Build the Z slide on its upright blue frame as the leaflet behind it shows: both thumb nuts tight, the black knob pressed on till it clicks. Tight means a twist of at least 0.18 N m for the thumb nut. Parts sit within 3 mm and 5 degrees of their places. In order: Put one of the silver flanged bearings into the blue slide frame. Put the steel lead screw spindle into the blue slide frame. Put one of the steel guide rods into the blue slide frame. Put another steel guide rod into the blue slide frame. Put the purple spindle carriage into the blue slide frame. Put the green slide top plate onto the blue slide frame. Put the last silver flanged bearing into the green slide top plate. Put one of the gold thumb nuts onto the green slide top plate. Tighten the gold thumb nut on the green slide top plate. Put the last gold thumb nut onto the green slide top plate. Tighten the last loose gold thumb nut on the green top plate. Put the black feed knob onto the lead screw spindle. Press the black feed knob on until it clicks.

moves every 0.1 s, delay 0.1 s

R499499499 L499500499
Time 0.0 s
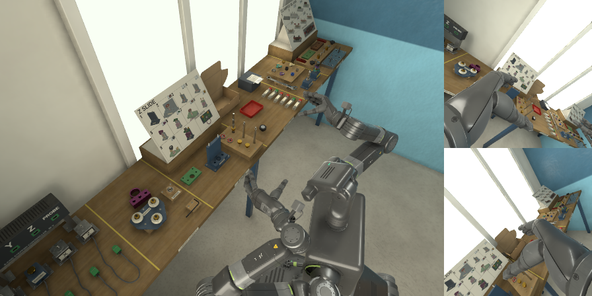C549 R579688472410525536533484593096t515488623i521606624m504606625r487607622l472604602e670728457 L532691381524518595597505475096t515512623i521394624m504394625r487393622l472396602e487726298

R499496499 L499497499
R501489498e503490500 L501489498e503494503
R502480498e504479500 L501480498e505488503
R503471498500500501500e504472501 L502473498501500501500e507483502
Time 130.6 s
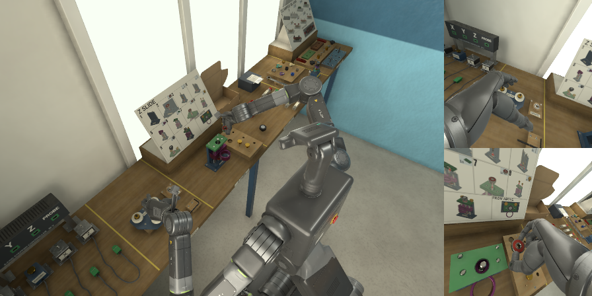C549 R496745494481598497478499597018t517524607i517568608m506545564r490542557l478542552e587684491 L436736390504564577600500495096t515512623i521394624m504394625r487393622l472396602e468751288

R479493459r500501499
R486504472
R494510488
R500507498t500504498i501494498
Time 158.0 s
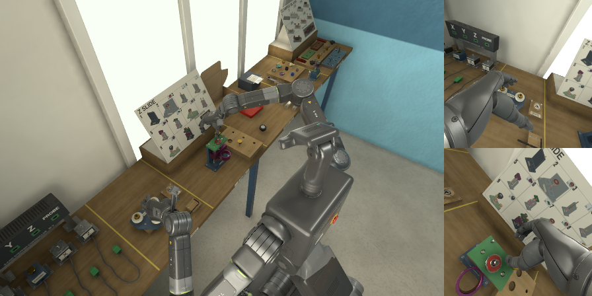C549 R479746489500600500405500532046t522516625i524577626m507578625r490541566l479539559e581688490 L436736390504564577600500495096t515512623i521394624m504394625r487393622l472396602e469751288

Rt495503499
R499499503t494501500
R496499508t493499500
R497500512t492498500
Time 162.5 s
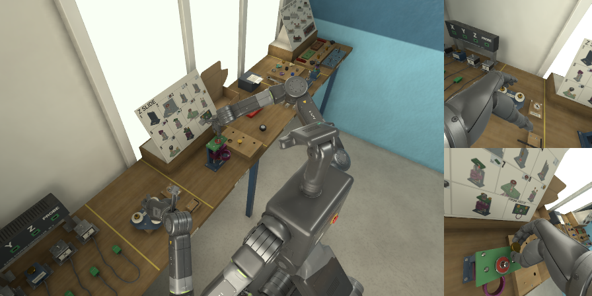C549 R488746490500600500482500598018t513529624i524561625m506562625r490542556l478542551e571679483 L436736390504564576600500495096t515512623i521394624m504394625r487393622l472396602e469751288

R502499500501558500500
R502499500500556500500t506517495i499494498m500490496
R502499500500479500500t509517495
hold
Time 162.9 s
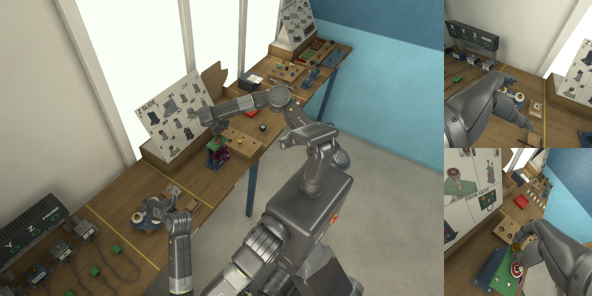C549 R488746490500600500552500585017t509529623i524561625m506562625r490543556l478542551e553682473 L436736390504564576600500495096t515512623i521394624m504394625r487393622l472396602e469751288

Rt511517495
Rt504517495i498492498m500493497
hold
Rt501509498i499495499m500497499
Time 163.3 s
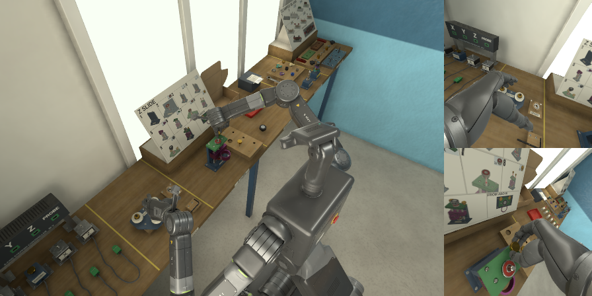C549 R489746490500600500515500599018t517528624i524562625m506560625r490543556l478542551e561680478 L436736390504564577600500495096t515512623i521394624m504394625r487393622l472396602e469751288

Rt501500500i501500500m500499500
Rt501499500i500501500m500500499
Rt501499500i500502500m500501500
Rt501498500i500502500m500502500
Rt501498500i500503500m500502500
Rt500497500i500503500m500503500
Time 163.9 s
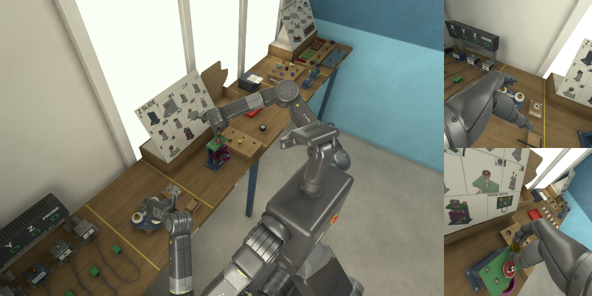C549 R488746490500600500515500599024t517526624i524565626m506563626r490543556l478542551e561680478 L436736390504564577600500495096t515512623i521394624m504394625r487393622l472396602e469751288

Rt500499500m500503499
hold
Rt499501500i500501500m500503500r500500503l500500502
R501499500500489500500i500501500r500499503l500499503
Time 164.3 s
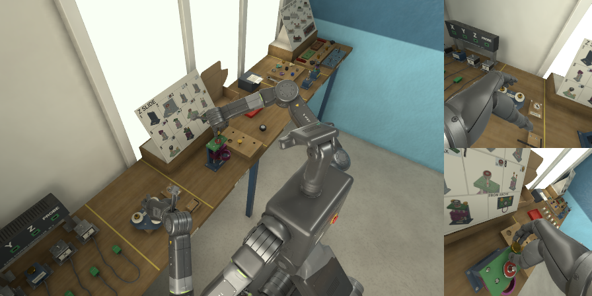C549 R488746490500600500515500599028t517524624i524567626m506567625r490543556l478542551e561680478 L436736390504564577600500495096t515512623i521394624m504394625r487393622l472396602e469751288

R501499501499471500500r500498507l501497504
R502499500500467500500t499500500i499501500r500499504l501498505
R503498500500480501500l500500503
Rr500500502l500500503
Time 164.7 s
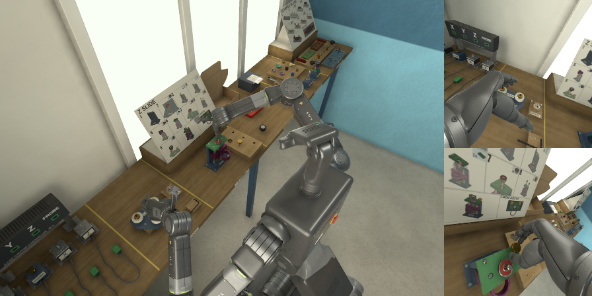C549 R488746490500600500482500598029t516525624i524569626m506568625r490541562l479539556e569679482 L436736390504564577600500495096t515512623i521394624m504394625r487393622l472396602e469751288

Rr500500502
R500500500500500500500r500500502
Rr500500502l501500501
R502501500
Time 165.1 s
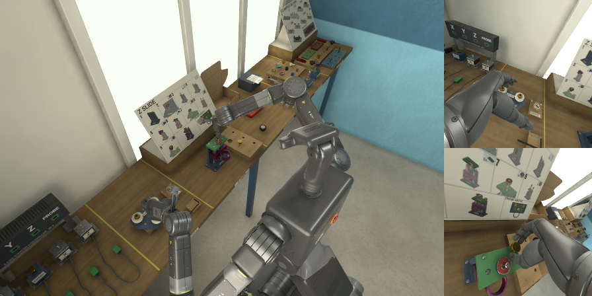C549 R488746490499600500480500598029t516525624i523569626m506568625r490541564l478539558e569679482 L436736390504564577600500495096t515512623i521394624m504394625r487393622l472396602e469751288

R502501500500500499500t499503500i500496500m500497500r500499502l500500501
R502500499t499505500i500494500m500495500
Rt500505500i500494500m500495500
Rt500505500i500494500m500495500
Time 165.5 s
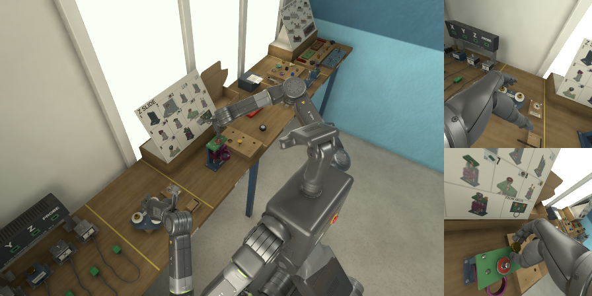C549 R488747490500600500480500598024t515527624i523566626m506566625r490540566l479539559e569680482 L436736390504564576600500495096t515512623i521394624m504394625r487393622l472396602e469751288

Rt501505499i500496499m500497499
Rt502518494i499490496m500492496r500500498l501500498
Rt503529488i498485494m499487493r500500497
Rt504532486i497483494m499485493r500500497l501500497
Rt504532486i497483494m499484493r500500497
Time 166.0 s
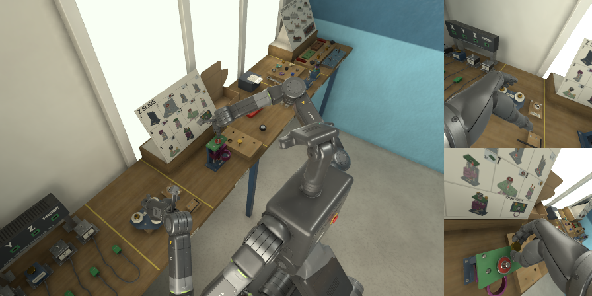C549 R488747489501600500480500598017t515530624i524562625m506563625r490540564l479539558e569680482 L436736390504564577600500495096t515512623i521394624m504394625r487393622l472396602e469751288

Rr500500497l501500497
Ri497482493r500500497
Rr500500497l500500498
Rr500500497l500500498
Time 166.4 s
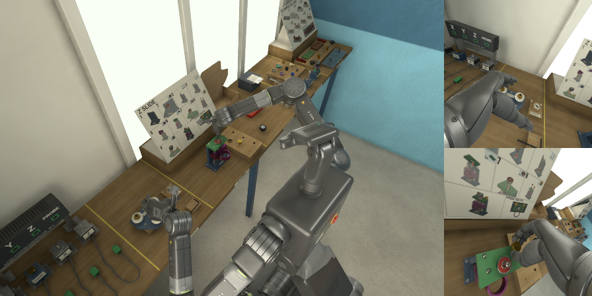C549 R488747489501600500480500598017t515531624i525562625m505563625r490540560l479539554e569680482 L436736390504564577600500495096t515512623i521394624m504394625r487393622l472396602e469751288

hold
R501499501500504500500r500501498l500501498
R501499501500512500500
R501499501500518500500
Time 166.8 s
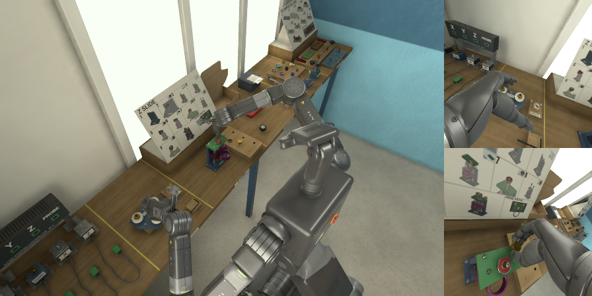C549 R488747489501600500486500599017t514531624i525562625m505563625r491540558l479540552e567680481 L436736390504564577600500495096t515512623i521394624m504394625r487393622l472396602e469751288

R502499501500520500500r499501499l500501499e484498490
R502499501500520500500
R502498501500520500500
R502498500500521500500t510531487i496484494r500502499l500501499
